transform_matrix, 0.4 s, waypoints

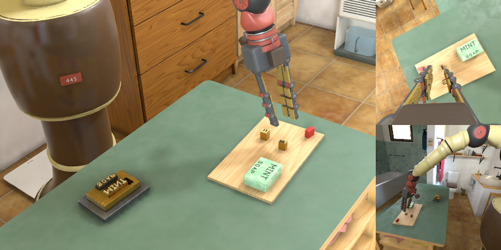R 698 405 899, 24 15 -96, 17 -98 -11, 33. Camera 1577 -100 1592, -78 25 -58, 35 93 -7
matrix: 0.956 0.167 0.241 0.698 0.134 -0.980 0.147 0.405 0.261 -0.109 -0.959 0.899; gripper: 0.033

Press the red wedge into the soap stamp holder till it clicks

matrix: 0.915 0.402 -0.009 0.695 0.402 -0.915 -0.006 0.481 -0.011 0.001 -1.000 0.869; gripper: 0.032
